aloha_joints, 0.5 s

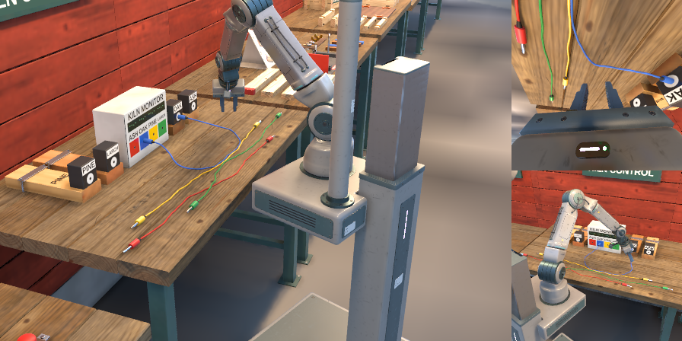R joints -20 36 -38 109 19 21 19, 598 -145 109, 29 -30 -91, 70 71 0, 32. Torso joints 518. Base. Camera -841 1357 856, 59 -68 -43, -75 -66 0
[-0.341, 0.631, -0.659, 1.911, 0.337, 0.366, 0.333, 0.29, 0.518, 0.000, 0.000, 0.000]

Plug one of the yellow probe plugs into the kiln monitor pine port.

[-0.228, 0.778, -0.753, 1.808, 0.412, 0.440, 0.501, 0.29, 0.518, 0.000, 0.000, 0.000]
